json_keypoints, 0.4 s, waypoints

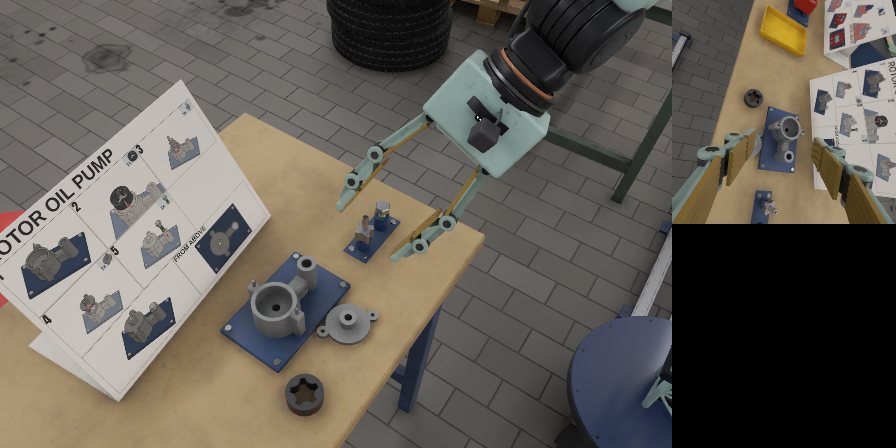R 542 -581 258, 46 -39 -80, 1 -90 44, 85. Camera 978 -331 862, -51 -37 -77, -60 80 0
{"arm": {"points": [487.4, -534.4, 354.3, 542.0, -533.3, 235.2, 542.6, -628.1, 281.2]}}

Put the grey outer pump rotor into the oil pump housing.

{"arm": {"points": [539.5, -519.5, 274.3, 629.4, -519.6, 178.9, 593.7, -615.6, 203.6]}}
